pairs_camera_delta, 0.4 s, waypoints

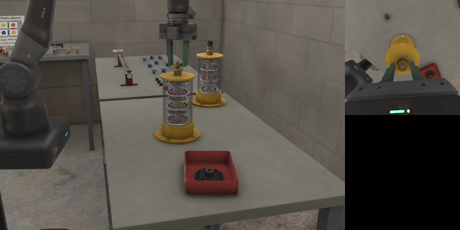R 17 -170 1127, 0 94 34, 91 14 -40, 40. Base. Camera 475, 0 -94 -34

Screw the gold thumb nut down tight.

position x=-1 y=+0 z=-1 rotation rx=+0.1 ry=-46.2 rz=-16.8 | base forward=+0 left=+0 turn_left=+0.0
